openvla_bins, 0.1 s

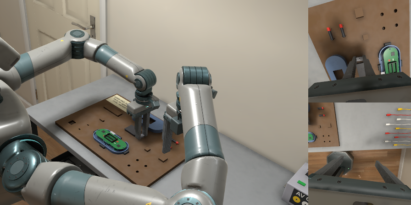R 76 167 991, -7 84 54, 58 47 -66, 128. L -53 132 1489, -7 84 54, -75 32 -59, 26. Base. Camera 945, 6 -84 -54

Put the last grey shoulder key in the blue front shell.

128 128 128 128 128 128 255 128 128 127 128 128 128 45 128 128 128
